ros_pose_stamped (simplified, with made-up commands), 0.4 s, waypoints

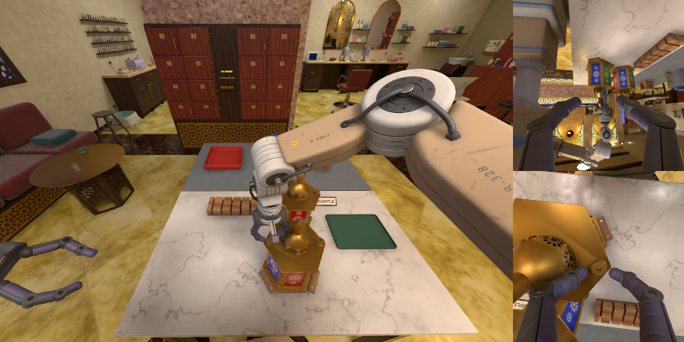R 373 -96 210, -1 -6 -100, 9 99 -6, 29, tips 0 -23 146, 0 22 146. L 304 328 320, 9 -82 -57, 99 11 0, 49, tips 0 33 146, 0 -32 147. Base. Camera 101 -10 701, 77 -12 -63, -15 -99 0
right_pose: {position: {x: 0.3733, y: -0.0957, z: 0.2097}, orientation: {x: -0.048, y: -0.998, z: 0.030, w: 0.002}}
right_gripper: {position: 0.0286}
right_thumb: {thumb_x: 0.0000, thumb_y: -0.0229, thumb_z: 0.1458}
right_index: {index_x: 0.0000, index_y: 0.0224, index_z: 0.1461}
left_pose: {position: {x: 0.3037, y: 0.3278, z: 0.3197}, orientation: {x: 0.590, y: 0.661, z: -0.309, w: 0.346}}
left_gripper: {position: 0.0487}
left_thumb: {thumb_x: 0.0000, thumb_y: 0.0330, thumb_z: 0.1461}
left_index: {index_x: 0.0000, index_y: -0.0323, index_z: 0.1468}
base: {forward: 0.0000, left: 0.0000, turn_left: 0.000}

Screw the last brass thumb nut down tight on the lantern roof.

right_pose: {position: {x: 0.3737, y: -0.0954, z: 0.2080}, orientation: {x: 0.352, y: -0.934, z: 0.040, w: 0.043}}
right_gripper: {position: 0.0297}
right_thumb: {thumb_x: 0.0000, thumb_y: -0.0235, thumb_z: 0.1458}
right_index: {index_x: 0.0000, index_y: 0.0223, index_z: 0.1461}
left_pose: {position: {x: 0.3035, y: 0.3281, z: 0.3197}, orientation: {x: 0.591, y: 0.661, z: -0.309, w: 0.345}}
left_gripper: {position: 0.0495}
left_thumb: {thumb_x: 0.0000, thumb_y: 0.0334, thumb_z: 0.1456}
left_index: {index_x: 0.0000, index_y: -0.0334, index_z: 0.1464}
base: {forward: 0.0000, left: 0.0001, turn_left: 0.000}
